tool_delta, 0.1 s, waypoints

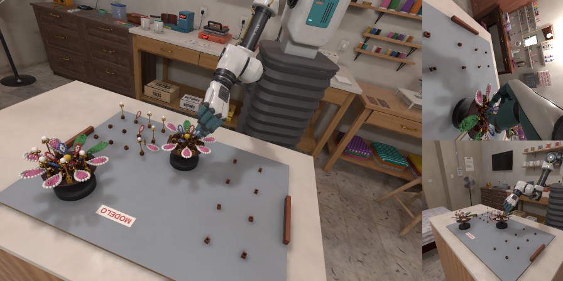R 28 349 499, -51 85 -14, 22 -3 -98, 5, tips 15 32 124, 15 61 125, 7 44 71, -10 41 63, -21 40 57. Base. Camera 475, 10 60 79, 99 -16 0

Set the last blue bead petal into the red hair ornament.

R501500502500500500496t500502499i500498499m500500500r500500500l500500500 B500500500
